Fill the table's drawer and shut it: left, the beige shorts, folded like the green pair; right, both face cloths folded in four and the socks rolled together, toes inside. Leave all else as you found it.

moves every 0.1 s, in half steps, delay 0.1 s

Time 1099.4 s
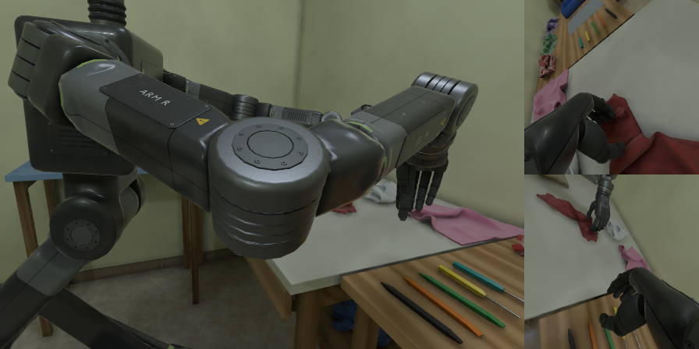C515 R565546380500600500542500591037t515521624i521573625m504573625r488573622l472575609e498516311 L558570475490598518456479587047t515484624i521423626m504422625r487422621l473420610e481510512

L501476492
L502474490
L502474490
L501482494
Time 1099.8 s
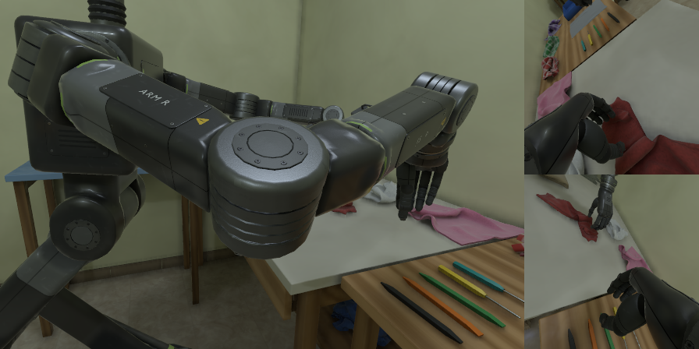C515 R565546380500600500542500591037t515521624i521573625m504573625r488573622l472575609e498516311 L558566474490598518456479587047t515484624i521423626m504422625r487422621l473420610e482508511

hold
L498498499
hold
L499498497t500503500i500497500m500497500r500497500l500497500
L506502483496500498500
L515506467495500498500
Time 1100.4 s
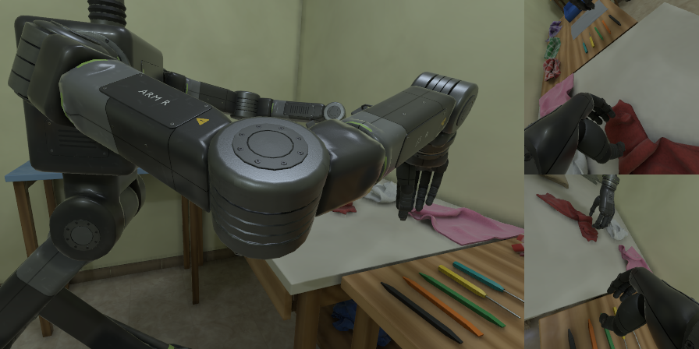C515 R565546380500600500542500591037t515521624i521573625m504573625r488573622l472575609e498516311 L559564473490598518456479587048t515485624i521422626m504422625r487421621l473419610e483507511

L518508460493500497500
L518508460494500495500
L513510466492500494500
L511510472492500494500
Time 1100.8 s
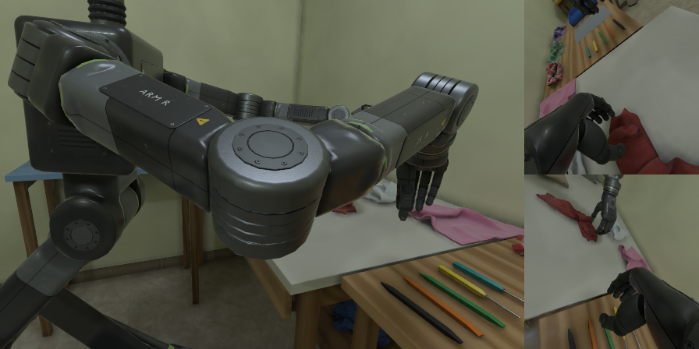C515 R565546380500600500542500591037t515521624i521573625m504573625r488573622l472575609e498516311 L563566465492599514455484588052t515487624i521420626m504419625r487419621l473417610e485509506

L506510483493500497500
L504510486493500497500
L500514496495500496500
L500516500495500496500
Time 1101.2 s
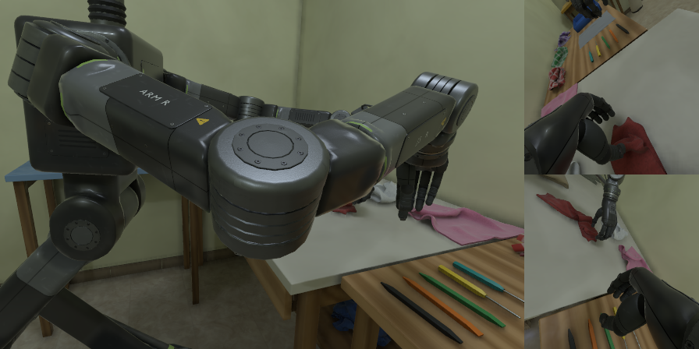C515 R565546380500600500542500591037t515521624i521573625m504573625r488573622l472575609e498516311 L565568461495600508455490589052t515487624i521420626m504419625r487419621l473417610e486512504

L499514502
L497514501496500498500
L497516501496500498500
L497518503496500498500e498506499
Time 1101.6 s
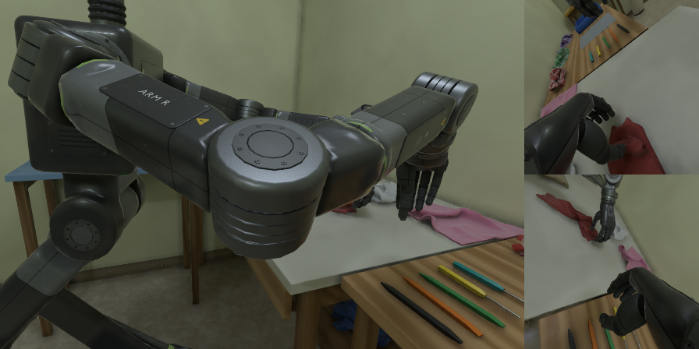C515 R565546380500600500542500591037t515521624i521573625m504573625r488573622l472575609e498516311 L565572460497600506455494589052t515487624i521420626m504419625r487419621l473417610e485515504

L497518501496500498500
L497518501
L498512499498500499500
hold
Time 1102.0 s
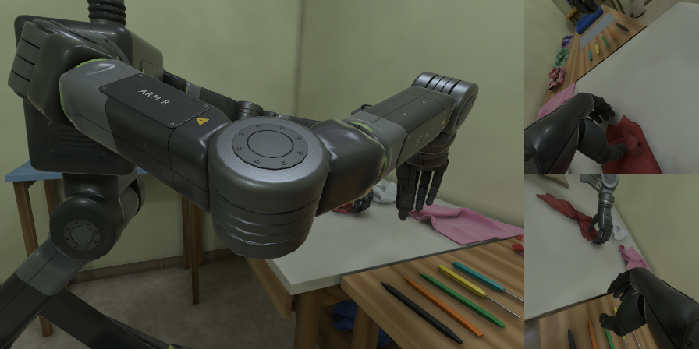C515 R565546380500600500542500591037t515521624i521573625m504573625r488573622l472575609e498516311 L565576461498600504455496589052t515487624i521420626m504419625r487419621l473417610e485516503

L497498501
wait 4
L497500501
L497502501
L498504499
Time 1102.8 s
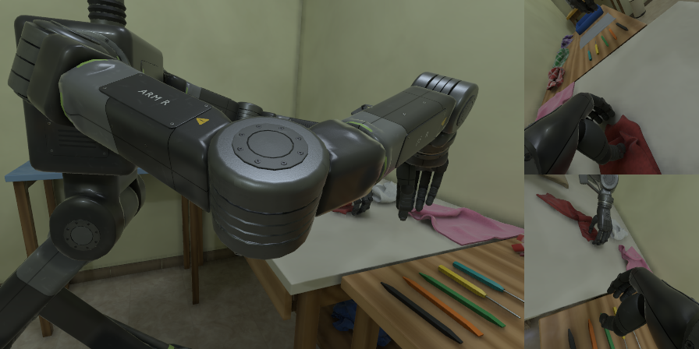C515 R565546380500600500542500591037t515521624i521573625m504573625r488573622l472575609e498516311 L565577461498600503455496589052t515487624i521420626m504419625r487419621l473417610e485517503

L498504499
hold
Li500499500
hold
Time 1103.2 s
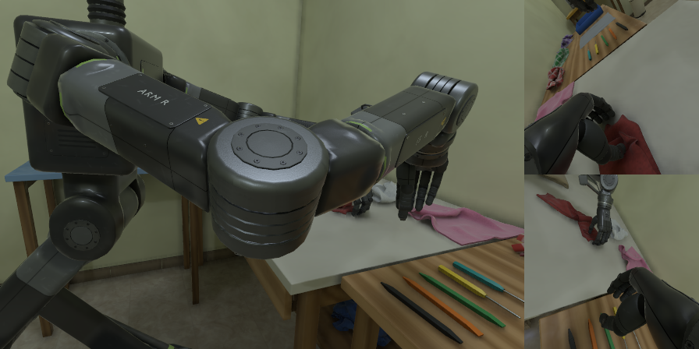C515 R565546380500600500542500591037t515521624i521573625m504573625r488573622l472575609e498516311 L565577460498600503455496589053t515487624i521420625m504419625r487419621l473417610e485517503

hold
hold
Lt499500501i500498500
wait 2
L497502501t500499500i500501500m500501500r500502500
Lt500496499i500505500m500505500r500505500l500503500
Lr500505500
